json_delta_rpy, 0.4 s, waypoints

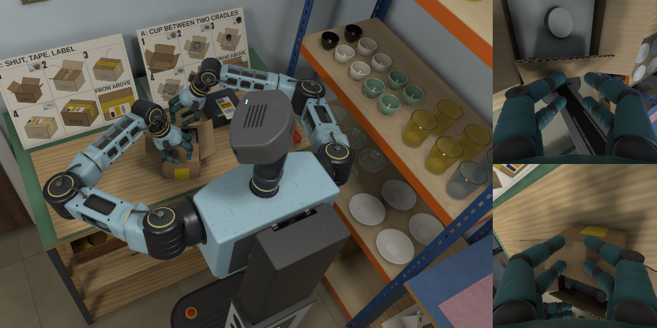R 555 -8 147, 14 40 -91, -28 -86 -42, 22, tips 19 -19 131, 19 19 131, -19 19 131, -19 -19 131. L 411 46 147, -14 -40 -90, -27 -86 43, 21, tips 18 19 131, 19 -19 131, -19 -19 131, -19 19 131. Base. Camera -367 389 1278, 47 -37 -80, -47 -87 12

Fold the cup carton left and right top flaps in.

{"right": {"position": {"x": -22.1, "y": 7.1, "z": -20.0}, "rotation": {"roll": 0.1, "pitch": 0.5, "yaw": 0.2}, "thumb": {"thumb_x": 0.0, "thumb_y": -0.4, "thumb_z": -0.1}, "index": {"index_x": 0.0, "index_y": 0.2, "index_z": 0.1}, "middle": {"middle_x": 0.0, "middle_y": 0.2, "middle_z": 0.2}, "ring": {"ring_x": 0.0, "ring_y": 0.0, "ring_z": -0.8}}, "left": {"position": {"x": 22.4, "y": -7.1, "z": -19.6}, "rotation": {"roll": -0.1, "pitch": -0.4, "yaw": 0.1}, "thumb": {"thumb_x": 0.0, "thumb_y": -0.1, "thumb_z": 0.0}, "index": {"index_x": 0.0, "index_y": -0.4, "index_z": 0.2}, "middle": {"middle_x": 0.0, "middle_y": 0.8, "middle_z": 0.3}, "ring": {"ring_x": 0.0, "ring_y": -0.1, "ring_z": 0.0}}, "base": {"forward": -0.1, "left": 0.0, "turn_left": 0.0}}
